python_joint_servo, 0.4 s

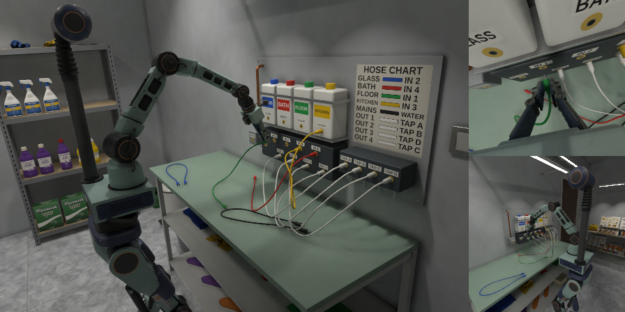R joints -12 34 -15 87 14 33 -8, 710 15 268, 48 0 -88, -1 -100 -1, 15. Torso joints 399. Base. Camera -203 -1215 700, 48 82 -32, 85 -53 -6
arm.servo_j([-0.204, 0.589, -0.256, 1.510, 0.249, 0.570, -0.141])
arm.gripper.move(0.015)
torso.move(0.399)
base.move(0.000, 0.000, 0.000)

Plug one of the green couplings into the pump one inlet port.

arm.servo_j([-0.205, 0.601, -0.257, 1.496, 0.248, 0.570, -0.138])
arm.gripper.move(0.008)
